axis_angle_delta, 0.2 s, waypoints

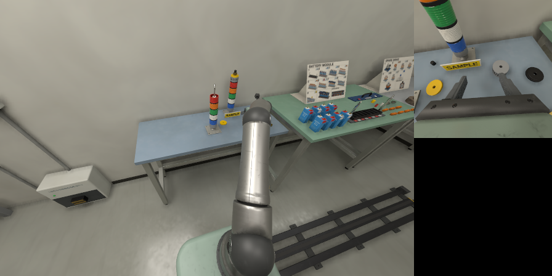R 765 -394 827, 76 -5 -65, -7 -100 -1, 74. Base. Camera 12 128 1396, 70 -20 -69, -27 -96 0

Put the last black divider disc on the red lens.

position: 0.2 -0.6 -0.3; rotation: -0.12 -0.43 -0.89 1.1
